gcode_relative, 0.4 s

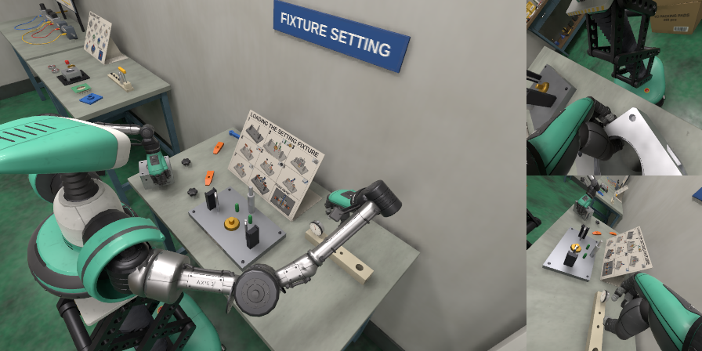R 519 -437 287, 0 0 -100, 33 94 1, 17, tips 15 24 124, 15 70 125, 7 43 74, -10 40 66, -21 39 59. L 325 327 41, 12 23 -97, 39 88 26, 15, tips 15 -31 124, 21 -60 126, 4 -61 125, -12 -60 122, -28 -57 109. Base. Camera 8 -691 963, 50 53 -68, 73 -68 0

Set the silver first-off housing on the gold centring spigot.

T1 G91 G1 X0.0 Y0.0 Z0.0 A0.0 B0.0 C0.0 S17.2
T2 G91 G1 X0.3 Y0.0 Z6.6 A0.0 B0.0 C0.0 S0.0
T2 M100 (thumb) 0.1 -2.3 -1.2
T2 M100 (index) -0.1 1.4 -0.3
T2 M100 (ring) -0.1 1.6 -0.2
T2 M100 (little) 0.8 1.5 -0.9
